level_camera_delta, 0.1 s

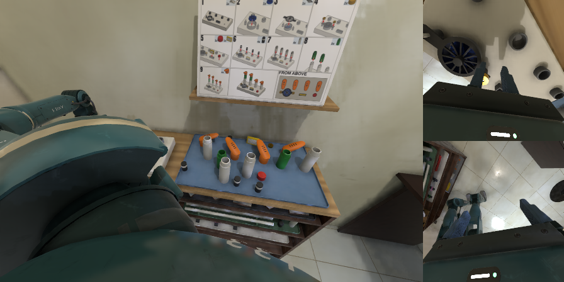R 428 276 -194, 0 100 0, 65 0 -76, 110. L -473 442 491, 0 100 2, 90 -1 44, 34. Base. Head 49 41. Camera 534, 0 66 75, 100 0 0

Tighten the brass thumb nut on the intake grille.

R500501498500500500500 L500500492498465500482 B500500500 E499500
